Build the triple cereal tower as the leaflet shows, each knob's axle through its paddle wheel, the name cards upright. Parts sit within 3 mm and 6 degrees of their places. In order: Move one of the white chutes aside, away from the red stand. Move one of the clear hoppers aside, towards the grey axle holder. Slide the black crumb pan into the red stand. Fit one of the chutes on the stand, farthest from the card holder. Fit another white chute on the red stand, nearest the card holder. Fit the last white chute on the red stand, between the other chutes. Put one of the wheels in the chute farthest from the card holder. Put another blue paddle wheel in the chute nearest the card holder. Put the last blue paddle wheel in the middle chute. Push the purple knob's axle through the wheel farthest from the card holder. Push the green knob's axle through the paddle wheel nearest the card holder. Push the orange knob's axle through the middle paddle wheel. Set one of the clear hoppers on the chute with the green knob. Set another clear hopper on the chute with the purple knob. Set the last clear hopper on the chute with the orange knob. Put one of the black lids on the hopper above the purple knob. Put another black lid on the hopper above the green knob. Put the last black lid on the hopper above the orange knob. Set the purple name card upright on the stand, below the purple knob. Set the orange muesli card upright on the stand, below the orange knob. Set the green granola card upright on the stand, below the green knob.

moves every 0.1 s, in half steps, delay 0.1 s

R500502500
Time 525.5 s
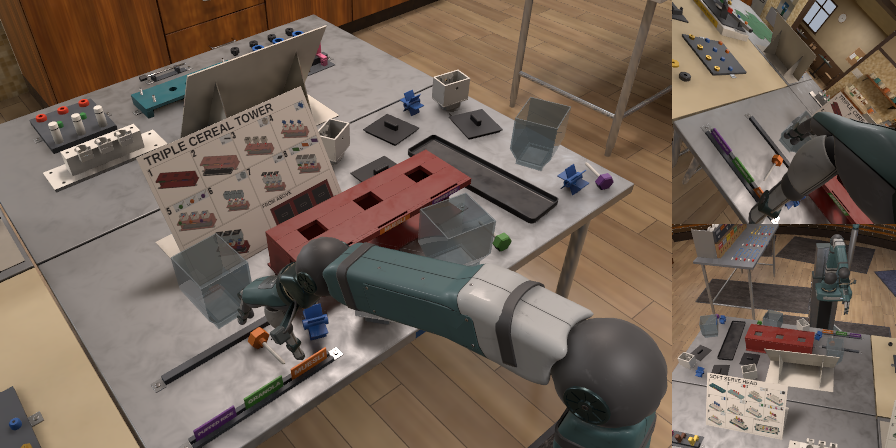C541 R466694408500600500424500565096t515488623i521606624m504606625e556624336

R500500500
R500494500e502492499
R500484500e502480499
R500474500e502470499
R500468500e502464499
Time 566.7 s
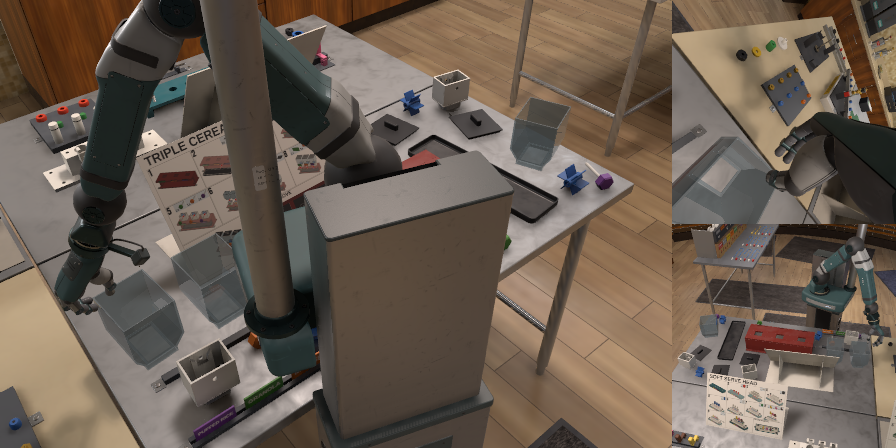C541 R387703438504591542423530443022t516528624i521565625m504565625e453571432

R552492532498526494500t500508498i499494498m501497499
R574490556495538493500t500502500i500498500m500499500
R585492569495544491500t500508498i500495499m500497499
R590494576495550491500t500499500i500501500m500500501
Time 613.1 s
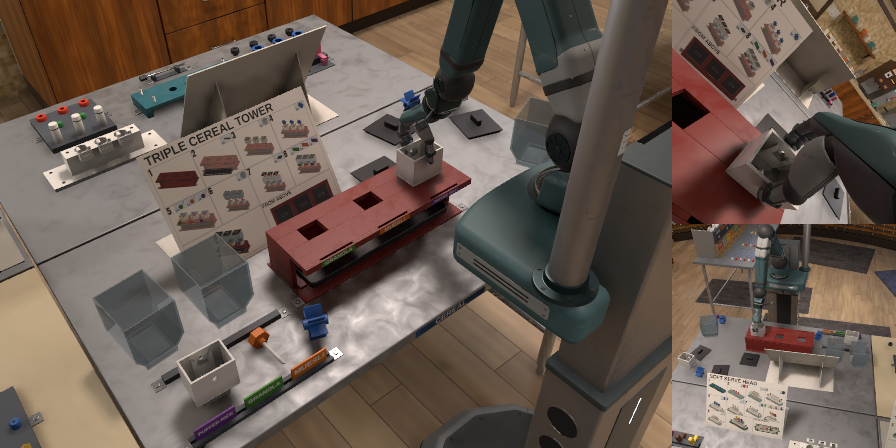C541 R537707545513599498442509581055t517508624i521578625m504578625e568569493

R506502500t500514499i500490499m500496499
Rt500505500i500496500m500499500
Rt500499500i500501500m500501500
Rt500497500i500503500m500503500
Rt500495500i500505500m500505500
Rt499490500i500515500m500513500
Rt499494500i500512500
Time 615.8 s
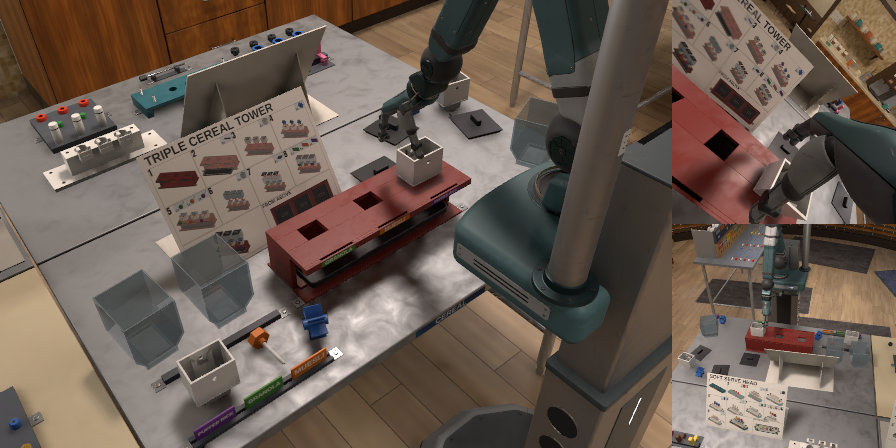C541 R524693530507599490440513579096t515489624i521603625m504604626e571560477

R412508394483494506500
R411510392482494504500
R411512390484494504500
R410512388484496504500
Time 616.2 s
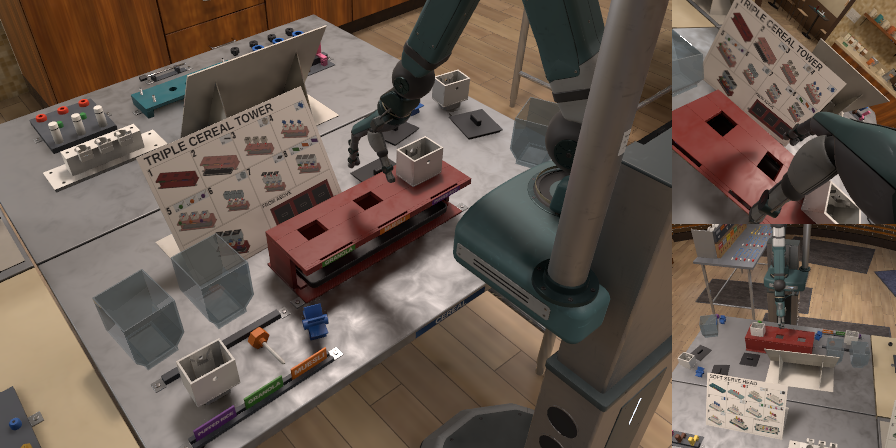C541 R507694510505598478436519574096t515489624i521602625m504604626e565561472

R407510387484496502500
R409510386485498499500
R410510384485498499500
R412512383487500499500
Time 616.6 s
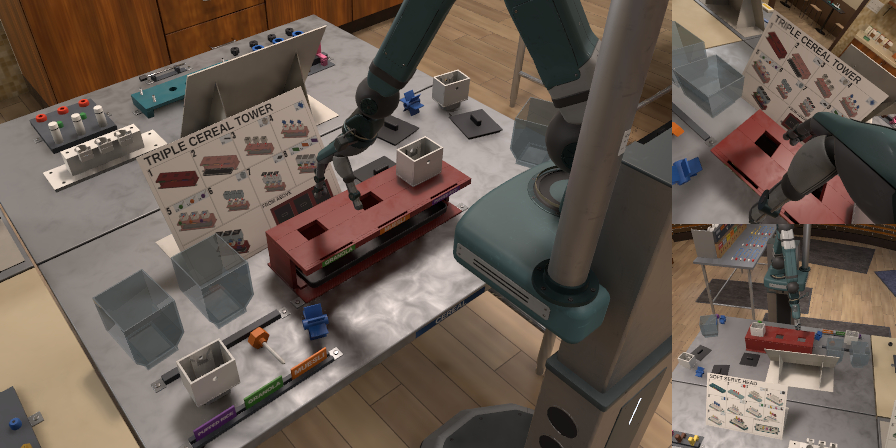C541 R490696490505595468434527570096t515489624i521602625m504604626e555563467

R412512383487500499500
R412510383489502498500
R414510382488504496500
R416510382490506495500
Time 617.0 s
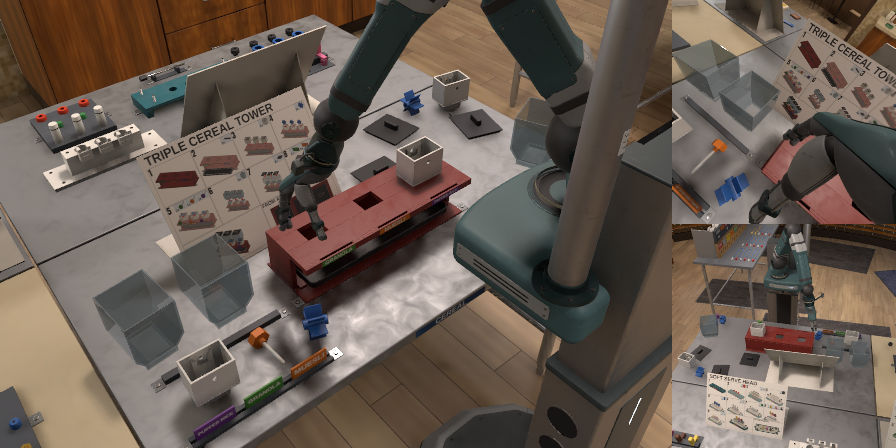C541 R473698470507591459434535567096t515489624i521602625m504604626e545568461

R417512384490506495500
R417514385492508495500
R420514387492510495500
R420514387493510494500
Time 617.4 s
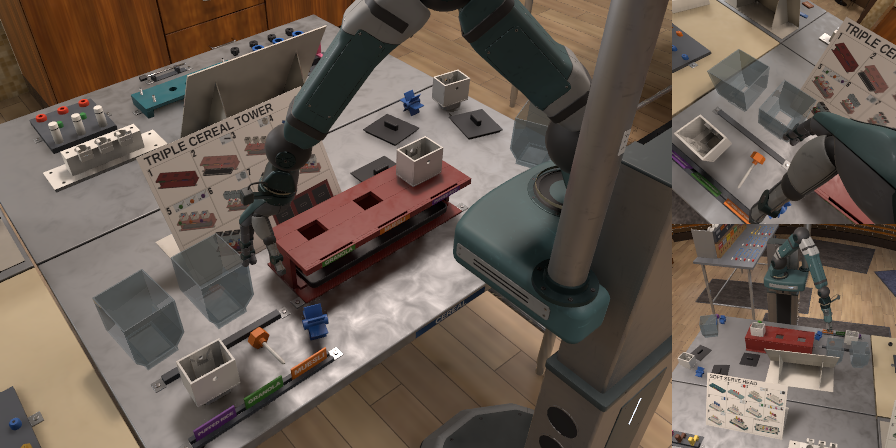C541 R456700450509587451439544566096t515489624i521602625m504604626e534575454

R421512389493512494500
R421514390495512493500
R429520400496512495500
R440532413497512497500
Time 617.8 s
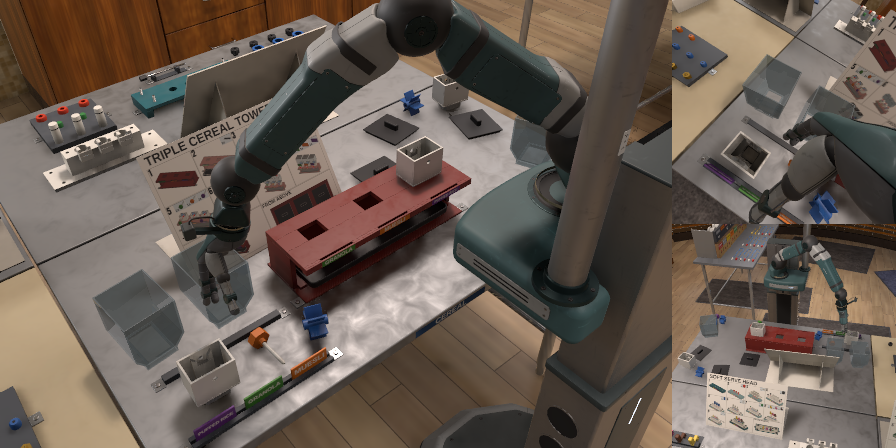C541 R440703430510583445447551567096t515489624i521602625m504604625e524586445

R463544441499510498500
R485552465
R498536482
hold
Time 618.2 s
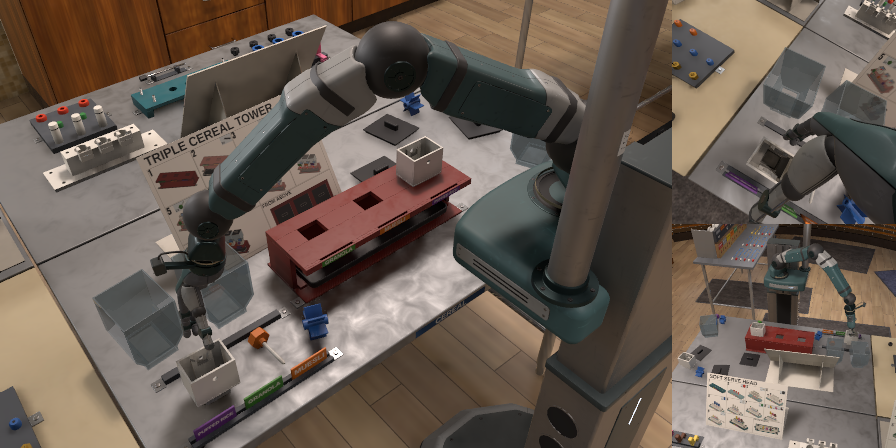C541 R432711421510582443451554569096t515489624i521602625m504604626e517598439

R503500490
hold
hold
hold
R505528490
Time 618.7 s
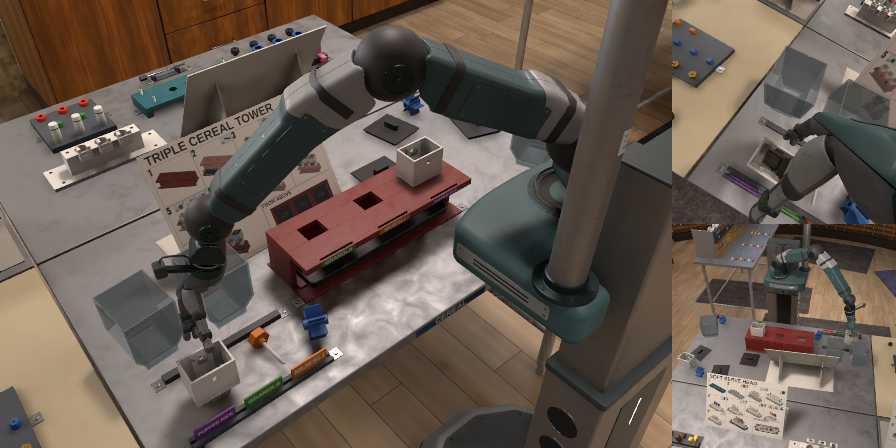C541 R432712421509582443451554569096t515489624i521602625m504604626e516599439

R505556490
R504576492
R504572492503502501500
R504558492
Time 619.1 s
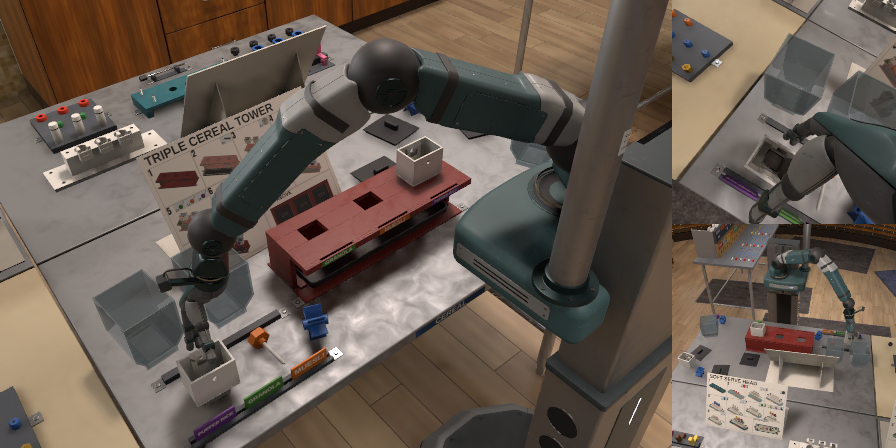C541 R432721421509582443451554569096t515489624i521602625m504604626e513605439

R504544492
R504534492
R505528490
R503516490
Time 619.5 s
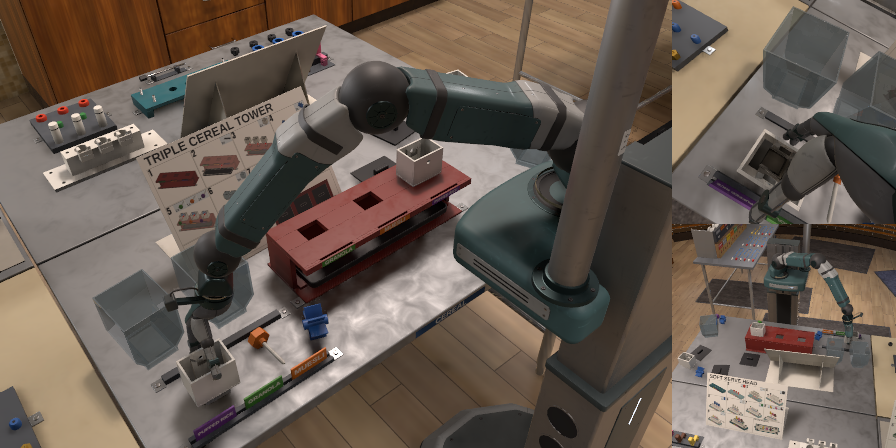C541 R432731421509582443451554569096t515489624i521602625m504604625e510612439

hold
hold
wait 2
Rt500507501i500497500m500496500
Ri500497500
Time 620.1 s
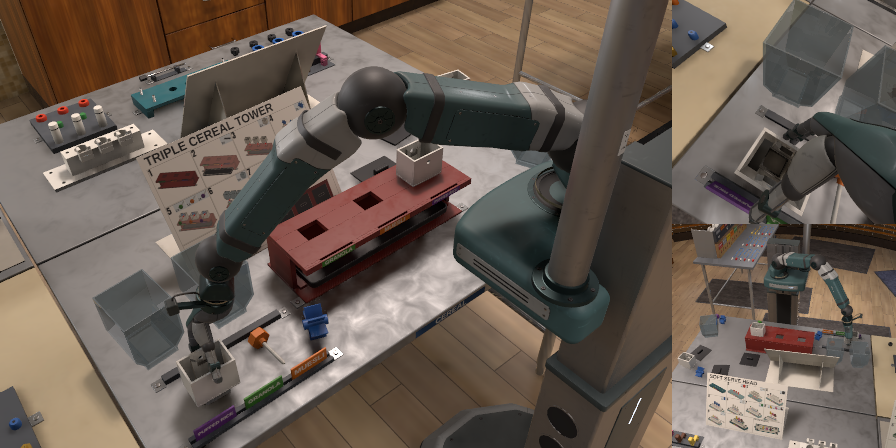C541 R432733421509582443451554569096t515489624i521602625m504604625e510613439

Rt500506501m500495500
Rt500504500m500495500
Rt500504500m500495500
Rt500499500i500504498m500495500
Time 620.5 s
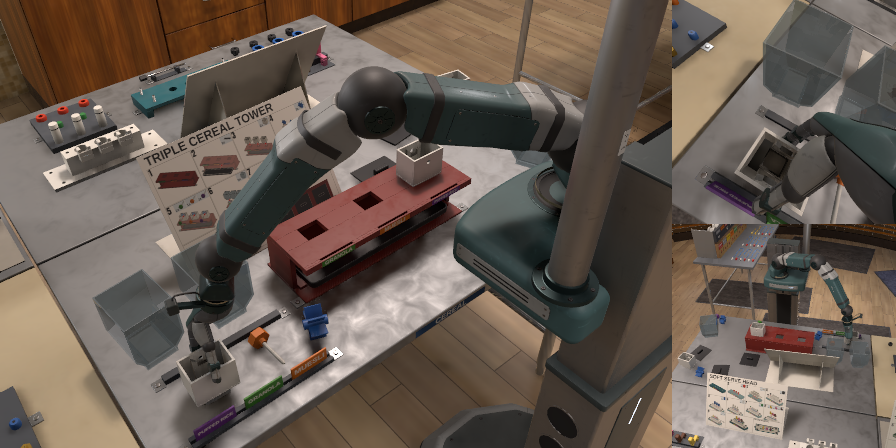C541 R432733421509582443451554569085t515497625i521595627m504598625e510613439

Ri500508498m500495500
Rm500495500
Ri500507498m500495500
Rt500499500m500495500
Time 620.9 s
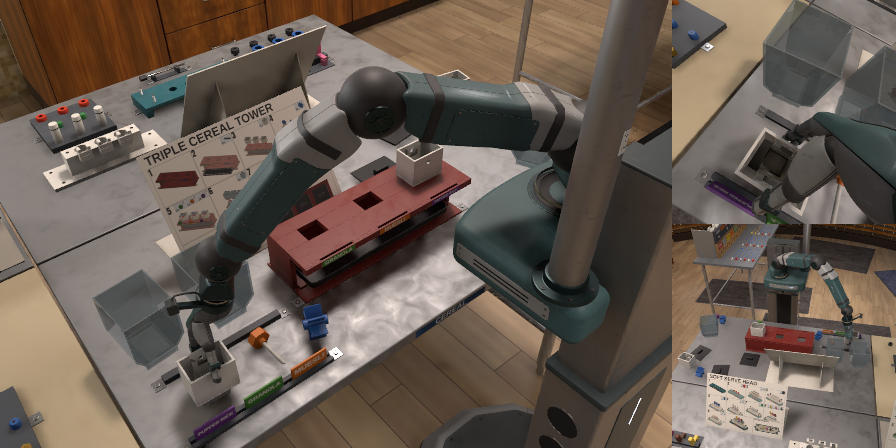C541 R432733421509582443451554569086t515496625i521601626m504592625e510613439

Rt500503501i500499501m500499500
Rt500511502i500494502m500498500
Rt500519502i500489503m500496500
R505502490t500519501i500490502m500494499
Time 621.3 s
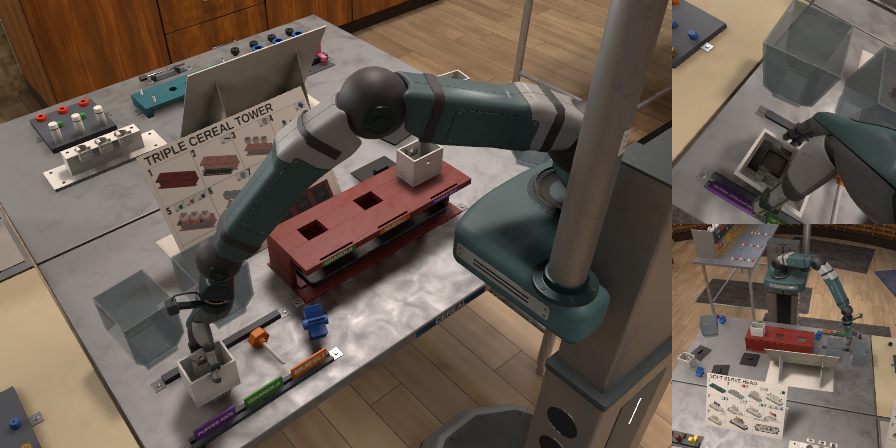C541 R432733421508582443451554569084t515496625i521601626m504590625e510613439

R505500490m500493499
R503486490t499512500i500497500m500491499
R503466490t499512500i500496501m500488499
R503454490i500495501m500487499
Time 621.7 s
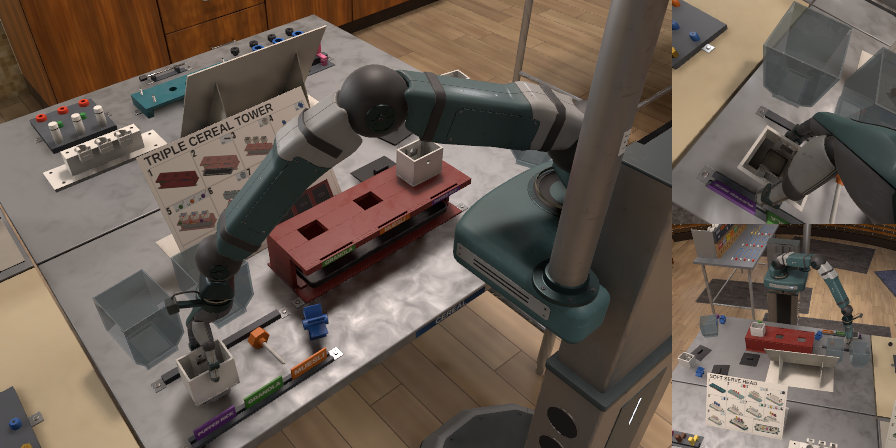C541 R432731421509582443451554569071t516506626i521592628m504591625e510612439

R505450490t500507499i500495499m500490499
R505450490t500507499i500495499m500493499
R503454490t500508499i500496499m500492499
R504470488t500511498i500495499m500490499
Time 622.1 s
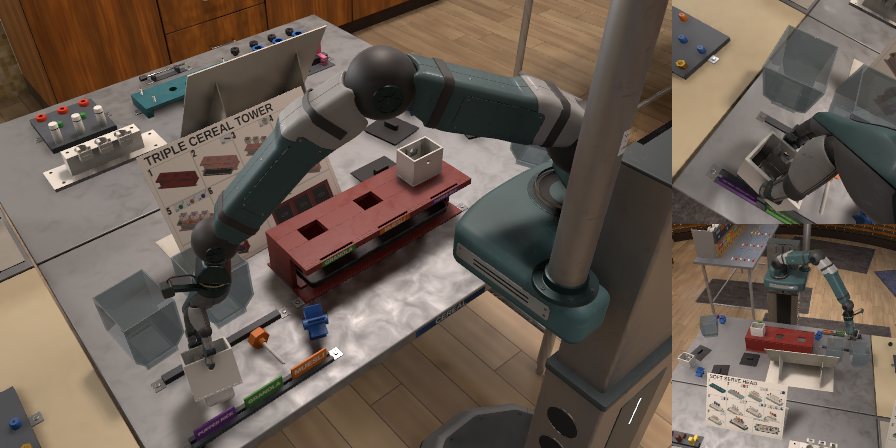C541 R432722421508582443451553569057t516512625i521586628m504582625e513605439

Rt500512498i500494499m500489499
Rt500514498i500493499m500488499
R503502490t500516498i500493499m500488498
Rt499517498i500493499m501488498
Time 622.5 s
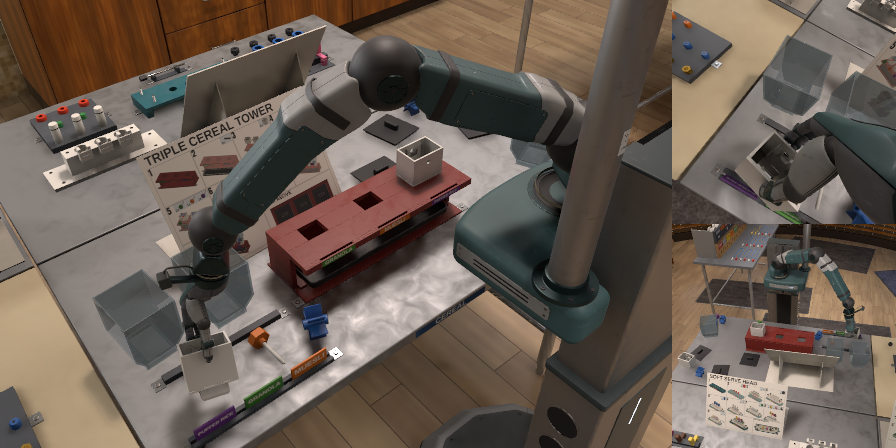C541 R432718421509582443451554569056t516511625i521584626m504581625e514603439

hold
R514490503503498503500
R534474528507494506500
R552458555507490508500
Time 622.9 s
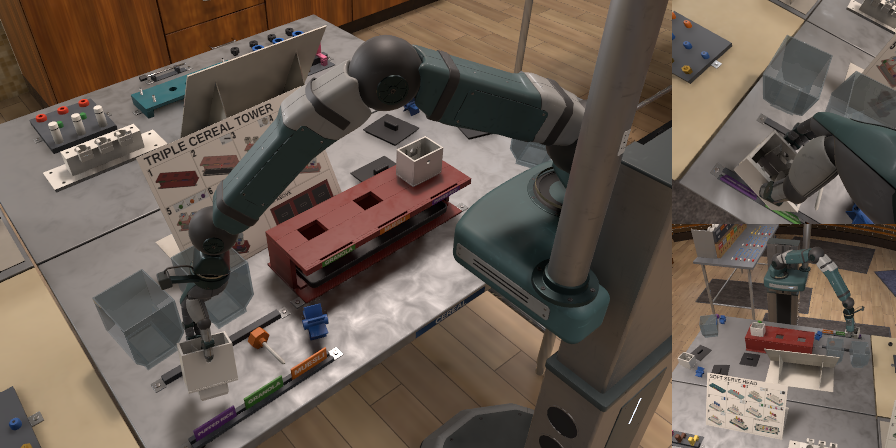C541 R433718422508582443451553569056t515511625i521584626m505580626e515602439

R566448574510486511500
R569446583511486513500
R569446590513488512500
R568448592514490510500
